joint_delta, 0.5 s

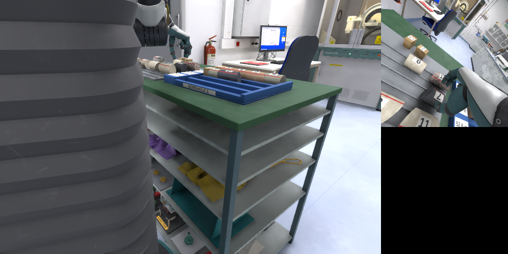R joints 31 3 73 -36 -87 65, 554 -362 971, 3 -8 -100, 36 -93 8, 51, tips 15 14 124, 24 79 126, 6 80 126, -10 40 66, -21 39 60. Torso joints 453. Base. Camera -456 -149 1060, 88 -23 -41, -25 -97 1

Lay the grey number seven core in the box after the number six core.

R488500467498536526504t500498500i500502500m500502500r500500500l500500500 B500500500
